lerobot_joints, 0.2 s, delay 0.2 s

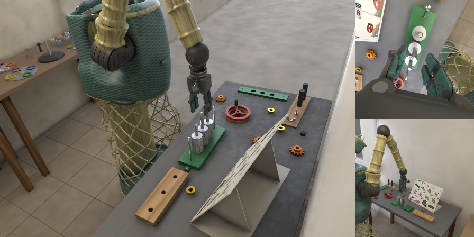R joints 160 -6 -2 136 16 -25 -105, 514 -210 218, 1 0 -100, -100 -2 -1, 46. Torso joints 645. Base. Camera 982 -1028 862, -47 65 -59, 85 52 -10
{"j1.pos": 160.3, "j2.pos": -6.4, "j3.pos": -1.7, "j4.pos": 135.7, "j5.pos": 16.1, "j6.pos": -25.1, "j7.pos": -105.3, "grip.pos": 41, "t1.pos": 645.4, "forward.pos": 0.0, "left.pos": 0.0, "turn_left.pos": 0.0}

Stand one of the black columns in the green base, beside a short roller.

{"j1.pos": 163.7, "j2.pos": -7.1, "j3.pos": -2.0, "j4.pos": 135.1, "j5.pos": 15.5, "j6.pos": -29.4, "j7.pos": -104.7, "grip.pos": 41, "t1.pos": 645.6, "forward.pos": 0.0, "left.pos": 0.0, "turn_left.pos": 0.0}
